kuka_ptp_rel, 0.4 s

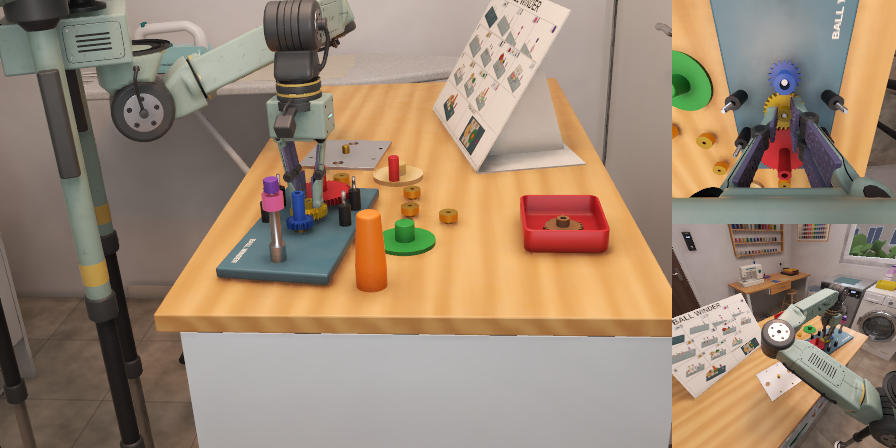R joints -2 109 76 113 67 95 5, 448 -359 55, 0 0 -100, -87 49 0, 15. Torso joints 593. Base. Camera 253 -1428 473, 20 90 -40, 97 -24 -6

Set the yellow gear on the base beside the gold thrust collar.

PTP_REL {A1 -0.02, A2 -0.03, A3 0.05, A4 0.05, A5 0.08, A6 -0.08, A7 -0.03}
GRIP(32.3)
